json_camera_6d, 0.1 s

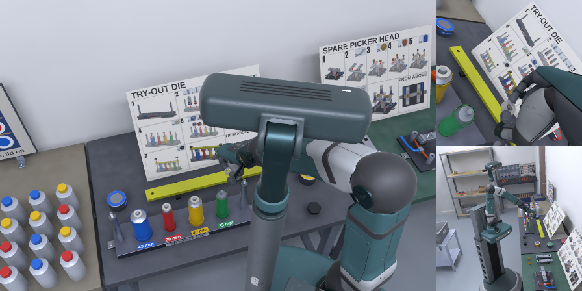R 31 77 1227, 2 63 78, -57 -63 52, 8, tips 18 31 106, 18 64 107, 6 45 63. Base. Camera 1166, -1 -63 -77
{"arm": {"position": [0.031, 0.077, 1.227], "rotation": [-0.819, 0.455, -0.349, -0.573, -0.632, 0.522], "gripper": 0.008, "thumb": [0.018, 0.031, 0.106], "index": [0.018, 0.064, 0.107], "middle": [0.006, 0.045, 0.063]}, "base": [0.000, 0.000, 0.000]}

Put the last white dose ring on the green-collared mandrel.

{"arm": {"position": [0.014, 0.114, 1.217], "rotation": [-0.775, 0.495, -0.393, -0.631, -0.593, 0.500], "gripper": 0.000, "thumb": [0.018, 0.036, 0.104], "index": [0.019, 0.060, 0.106], "middle": [0.006, 0.045, 0.063]}, "base": [0.000, 0.000, 0.000]}
